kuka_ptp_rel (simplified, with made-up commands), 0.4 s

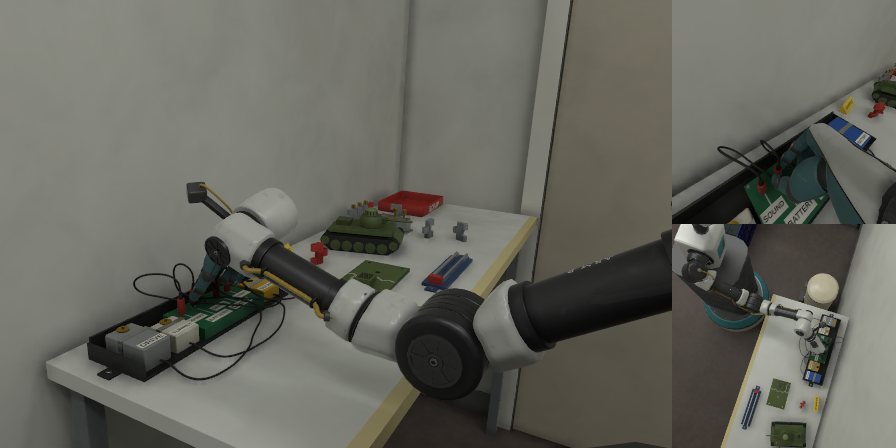R joints 58 2 58 -15 -62 68, 771 -283 53, 45 30 -84, 56 -83 0, 1, tips 16 35 124, 16 56 126, 7 45 63, -10 43 57, -22 42 51. Torso joints 220. Base. Camera 190 318 406, 46 -85 -27, -88 -48 3

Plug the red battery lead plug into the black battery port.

PTP_REL {A1 -0.17, A2 0.01, A3 -0.22, A4 -0.05, A5 0.37, A6 0.11}
GRIP(0.0)
SET_thumb({thumb_x 1.1, thumb_y 10.9, thumb_z -4.6})
SET_index({index_x 2.5, index_y -9.7, index_z -5.8})
